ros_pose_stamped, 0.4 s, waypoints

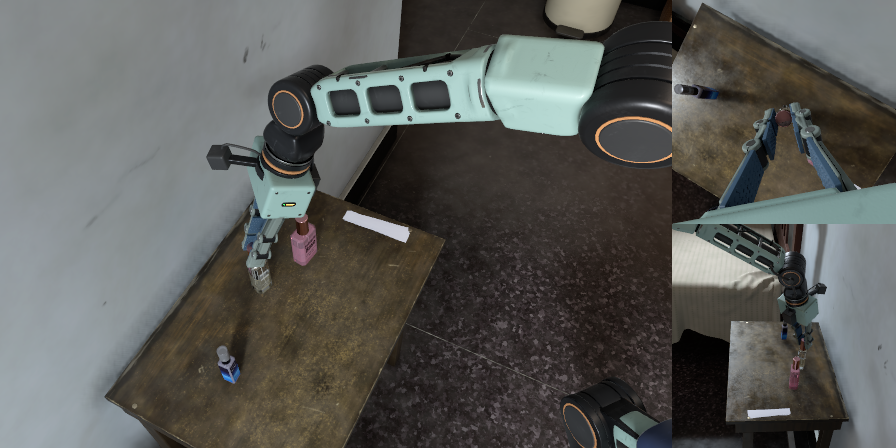R 492 605 618, 2 33 -94, 100 -2 1, 20. Camera -27 632 1350, 57 -17 -80, -31 -95 -2
pose: {position: {x: 0.4917, y: 0.6048, z: 0.6184}, orientation: {x: -0.702, y: -0.692, z: -0.125, w: 0.114}}
gripper: {position: 0.0202}

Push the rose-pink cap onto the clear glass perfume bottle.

pose: {position: {x: 0.4911, y: 0.6036, z: 0.6133}, orientation: {x: -0.702, y: -0.692, z: -0.126, w: 0.114}}
gripper: {position: 0.0000}
